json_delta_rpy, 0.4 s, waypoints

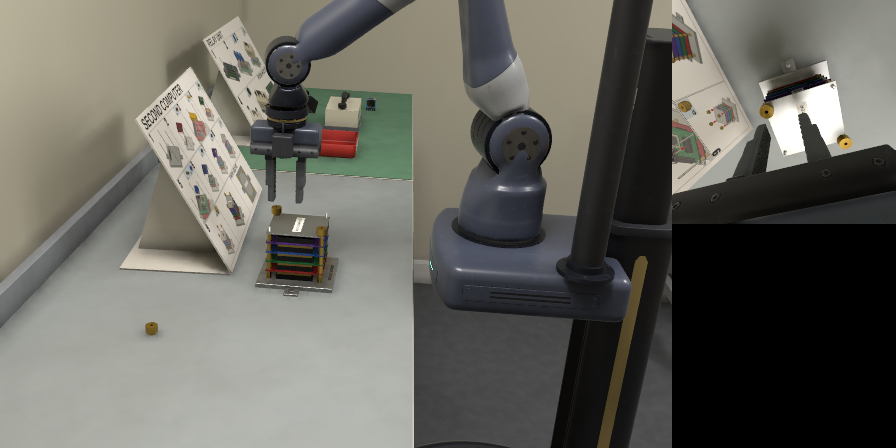R 430 74 137, -1 0 -100, -100 2 1, 35. Base. Camera 263 1322 605, 6 -92 -38, -100 -8 4

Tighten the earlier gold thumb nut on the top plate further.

{"arm": {"position": {"x": 17.9, "y": -17.2, "z": -7.7}, "rotation": {"roll": -0.1, "pitch": -0.2, "yaw": 51.3}}, "base": {"forward": 0.0, "left": 0.1, "turn_left": 0.0}}
